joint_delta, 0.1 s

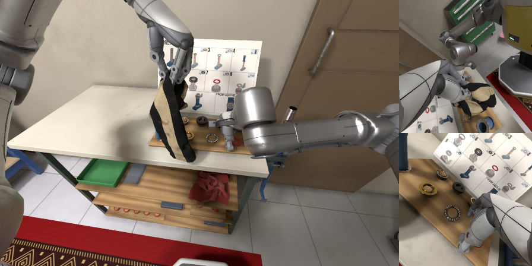R joints 75 49 -69 140 50 -95 94, 525 -48 13, 1 1 -100, 99 17 1, 29, tips 15 20 122, 16 83 124, 7 47 80, -11 44 71. L joints 88 57 -32 115 124 -95 -5, 470 106 248, 2 16 -99, 11 98 16, 0, tips 18 -48 134, 27 -57 137, 5 -55 137, -11 -52 132. Torso joints 483. Base. Head 5 42. Camera 137 7 392, 74 7 -67, 9 -100 0

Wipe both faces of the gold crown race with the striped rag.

R496499495499497501498505t499496502i500500501m500500499r500500500 L486567540446518493488501t505460476i490529485m501515492r500499500 T499 B500500500
